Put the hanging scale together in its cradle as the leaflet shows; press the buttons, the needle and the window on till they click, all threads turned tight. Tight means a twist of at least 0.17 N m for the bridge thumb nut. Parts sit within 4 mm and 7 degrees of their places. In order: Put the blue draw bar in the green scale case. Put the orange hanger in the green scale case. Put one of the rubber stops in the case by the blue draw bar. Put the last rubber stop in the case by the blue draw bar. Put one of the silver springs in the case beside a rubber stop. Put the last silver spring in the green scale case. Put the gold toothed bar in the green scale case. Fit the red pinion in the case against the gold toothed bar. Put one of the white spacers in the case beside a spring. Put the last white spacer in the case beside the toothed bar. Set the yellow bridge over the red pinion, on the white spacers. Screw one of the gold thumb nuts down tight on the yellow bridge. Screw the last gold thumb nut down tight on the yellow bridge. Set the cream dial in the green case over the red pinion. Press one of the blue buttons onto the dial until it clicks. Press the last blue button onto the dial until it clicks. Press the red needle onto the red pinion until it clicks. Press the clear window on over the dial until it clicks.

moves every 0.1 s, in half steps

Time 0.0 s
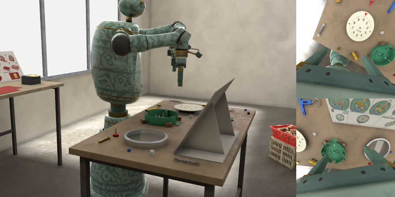C512 R539556618501600501493501400110e471510592 L539551723500600499493499400110e547487796

hold
R499500503500498500500
R501504506500494500500
R502512515502484499500
R504520526503472501500e513504502 L498498501
R507528535503462501500e517502501
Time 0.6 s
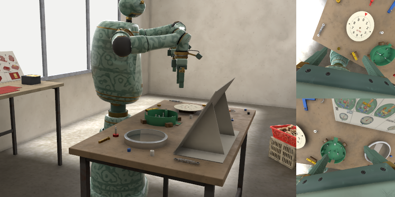C512 R539559621500600502505502400110e472511593 L539551723500600499493499400110e547487796

R509532543503454501500e525504504
R508536549502446499500e525506504
R507536551502440499500e528502504
R503534552502436499500e532496507
R501532548501436497500e526492505
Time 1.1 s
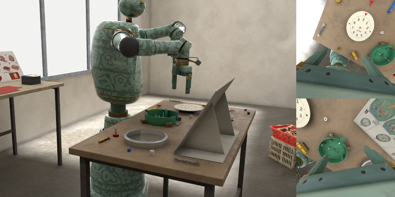C512 R542568633499600503553503415110e480511594 L539551723500600499493499400110e547486796

R498532543501436497500e527490507
R496528537499440498500e527486507
R496522528497448499500e525484506
R494518522497456499500e516490504
R495514515498466501500e514492503
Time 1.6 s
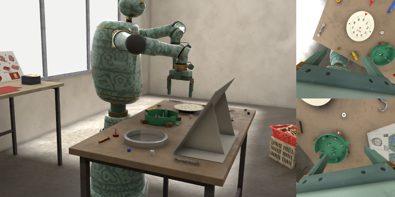C512 R541575642500600501588500453110e486508595 L539551723500600499493499400110e547486796

R495510508500478500500e509492504
R498504504500490500500
hold
hold
hold
B500500498
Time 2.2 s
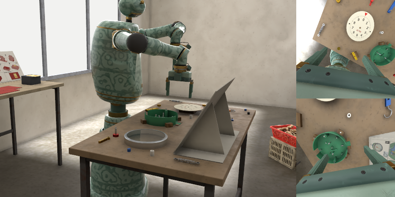C512 R541576643500600500593500462110e487507596 L539551723500600499493499400110e547486796

B502500491
B504500481
B506501470
B507501460
B509501450
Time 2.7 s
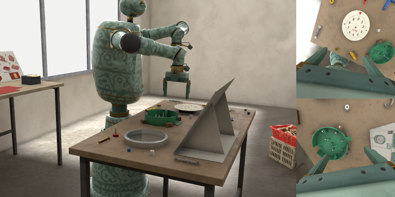C512 R535576636500600500589500454110e478507593 L540551716500600499485499401110e554486788

B511501442
B513501435
B514501429
B514501424
B515501421
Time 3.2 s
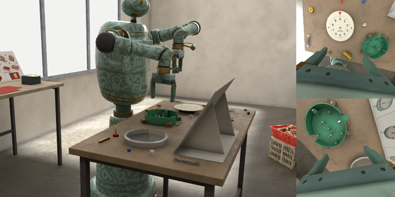C512 R516576619500600500575500434110e450507591 L540551695500600499461499408110e572486761

B516501418
B516501419
B515500421
B514500423
B513501428
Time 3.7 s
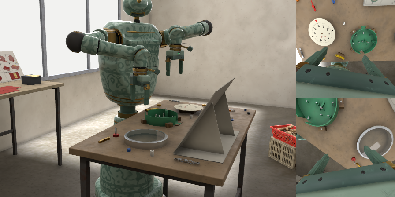C512 R488576604500600500553500415110e417507597 L534551670500600499436499423110e583486723

B513501433
B512501440
B510501449
B508501458
B506500468
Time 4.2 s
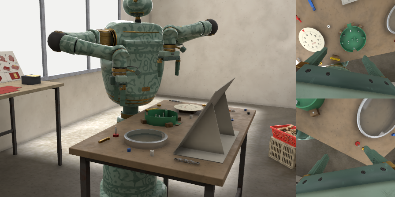C512 R467576599500600500534500406110e396507607 L525551654500600499421499438110e584486696

B504500478
B502500490
hold
hold
L514506503500504500460 B500500500
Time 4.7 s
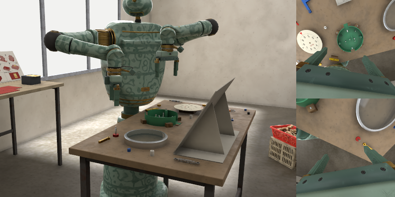C512 R462576598500600500530500405110e392507609 L523551651500600499419499442110e584486691

L530516503500510500460
L554528505500518500460
L574536507500524500460
L592548510500530500500
L604556510500534500500
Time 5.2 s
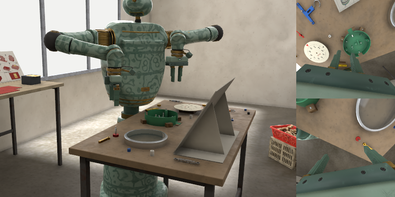C512 R462576598500600500530500405110e391507609 L538559652499600499410499457030e594496700

L611558511500536500500
L614558511502536499500
L613558510502538499500e533564567
L612558508500538500500
L615560509499538498500
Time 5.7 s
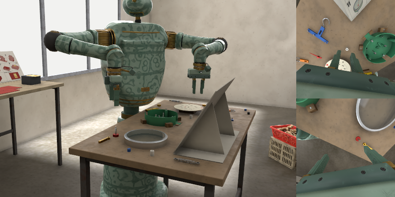C512 R462576598500600500530500405110e391507609 L568575654499600500401499490030e604513718

L615558509499536498500
L610558509499536498500
L603558509499534498500
L587560506499528498500
L568562504497522499500
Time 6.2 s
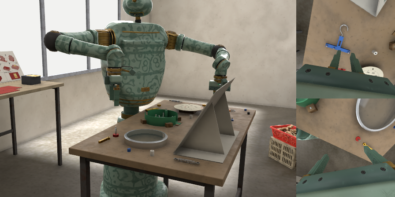C512 R462576598500600500530500405110e391507609 L596592657500600501402500520030e606523728

L542558500497514499500
L522550498499508498500
L508536498
L501524497
L499510498
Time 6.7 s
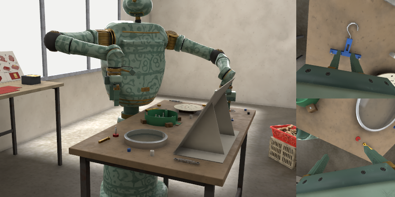C512 R462576598500600500530500405110e391507609 L603604657500600501404500528030e604530727

hold
hold
hold
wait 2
L494506494
L489516490
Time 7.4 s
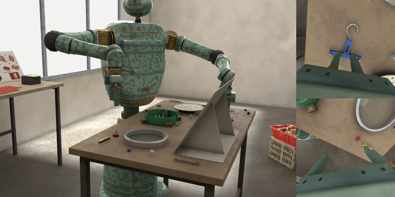C512 R462576598500600500530500405110e391507609 L602605656500600500404500528030e604530727

L491524493
L496526498498502501500
L498522501
L498516501
hold
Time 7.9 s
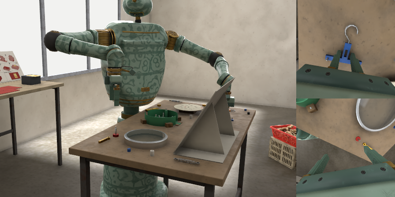C512 R462576598500600500530500405110e391507609 L601611656500600500404500528030e602534725

hold
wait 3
L500500500500500500482
hold
hold
hold
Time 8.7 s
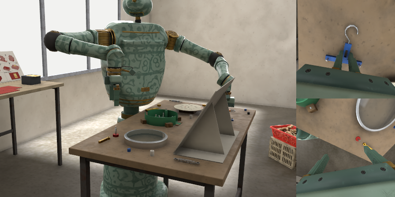C512 R462576598500600500530500405110e391507609 L601611656500600500404500528017e602534725

L498490501
L498476501500500500492
L494454501500504500500
L481434500500510500500
L455428499500522500500
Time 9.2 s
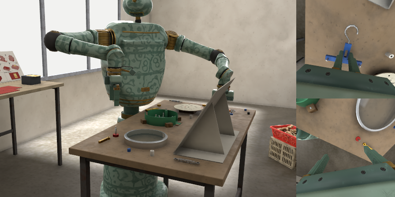C512 R462576598500600500530500405110e391507609 L598600655500600499406501533017e604530727

L424438497503538501500
L396458497503550501500
L379482496501560502500
L373496494501564502500
L371500495501564502500
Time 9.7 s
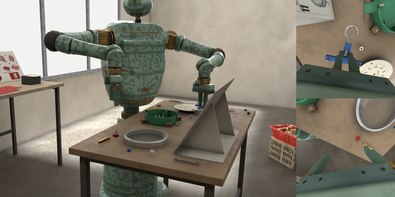C512 R462576598500600500530500405110e391507609 L573593654500600500429500571017e602528720

L371498495501564502500
L371498495500564500500
L371500495500564500500
L371500495499564503500
L373498494499564503500
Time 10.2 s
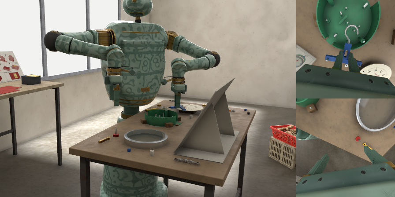C512 R462576598500600500530500405110e392507609 L538593653500600500481500598017e592532702

L378498494500562500500
L388500495500556500500
L400500497501550502500
L417502498499542503500
L436506498498532501500
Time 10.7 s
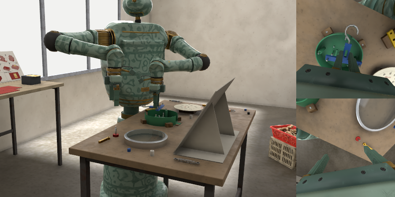C512 R462576598500600500530500405110e392507609 L508594652500600500533500595017e574535687

L455512499500522500500
L474514499500512500500
L488510500498506501500
hold
L501500502500500500500
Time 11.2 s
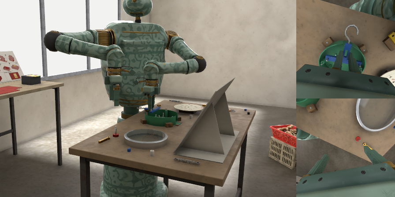C512 R462576598500600500530500405110e391507609 L503596652500600500541500591017e569537684

hold
L500498500
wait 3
L498500501
L495504503498500501500
L495508503
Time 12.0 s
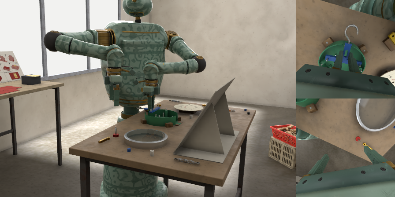C512 R462576598500600500530500405110e391507609 L503597652500600500540500591017e568538684

L499510503
L501510502
L500510500
L498510501
L498510501
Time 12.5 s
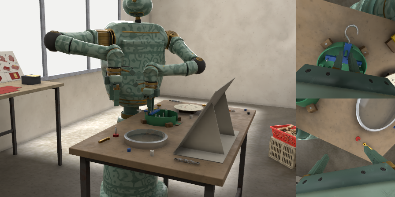C512 R462576598500600500530500405110e391507609 L503600652499600500540501591017e568540685

L499510503
L501510502
L500510500
L500510500
L500510500
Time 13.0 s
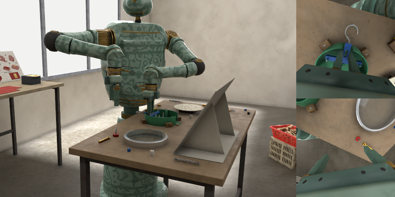C512 R462576598500600500530500405110e391507609 L503603652499600500540501591017e567542686

L500510500
L498510501
L498510501
L501510502
L501510502
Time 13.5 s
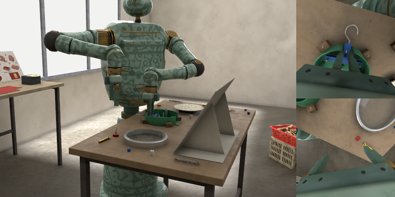C512 R462576598500600500530500405110e391507609 L503606652499600500540501591017e567544687

L500510500
L500510500
L498510501
L501510502
L501508502
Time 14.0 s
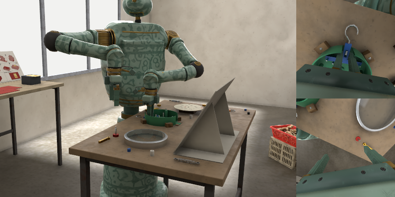C512 R462576598500600500530500405110e391507609 L503609652499600499540501591017e566546688

hold
L498500501
hold
hold
L500500500500500500513
hold
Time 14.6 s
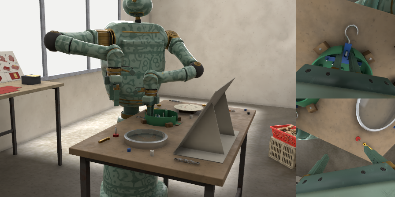C512 R462576598500600500530500405110e391507609 L503609652500600499540501591030e566546688

hold
hold
L501490502
L501476502
L508458505500498500500e514480496
L518440510500496500500
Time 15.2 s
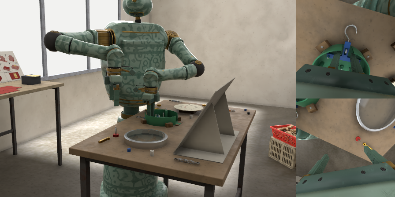C512 R462576598500600500530500405110e391507609 L503606652499600499540501592030e568543687

L541436522500494500500
L570446535500492500500
L592466550500488500500
L605484556502486499500e589482579
L610494560503484501500e585490596
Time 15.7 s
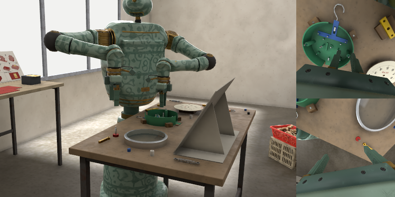C512 R462576598500600500530500405110e391507609 L522593662499600499532501595030e586535698

L610500560503484501500e578490607
L611500562502486499500e570486614
L610500560502486499500
L610500560502484499500
L610500560502484499500
